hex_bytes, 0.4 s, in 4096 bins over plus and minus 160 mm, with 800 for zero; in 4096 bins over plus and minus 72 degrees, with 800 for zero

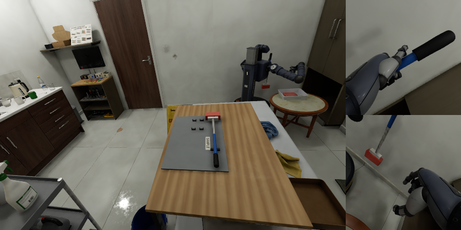R 1536 915 2193, 0 99 10, 3 -10 99, 41, tips 15 8 124, 15 85 125, 7 43 74, -10 40 66, -21 39 60. L 1425 778 2471, 96 -28 -7, -4 11 -99, 0, tips 64 -97 78, 22 -39 61, 6 -39 52, -12 -37 47, -28 -35 53. Base. Camera 1583, -7 51 86, 99 14 0

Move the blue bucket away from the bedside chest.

800800800800800800906800800800800800800800800800800800800800800800800800800800800800FFF8008008008008008008008008008008008008008008008008007AA
